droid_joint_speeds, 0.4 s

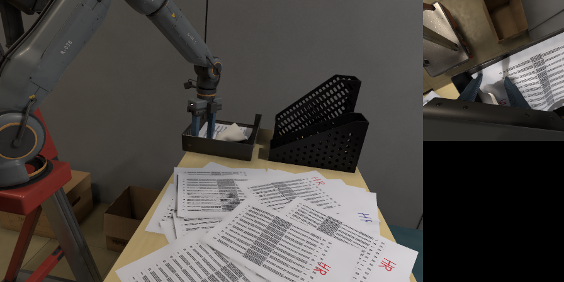R joints -57 33 98 0 51 90, 415 502 768, -2 -2 -100, 56 83 -3, 64. Torso joints 474. Camera 621 -510 1225, -15 90 -40, 98 19 6

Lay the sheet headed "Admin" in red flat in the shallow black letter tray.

[-0.01, -0.03, 0.05, -0.02, -0.03, 0.02, 0.47, 0.000]
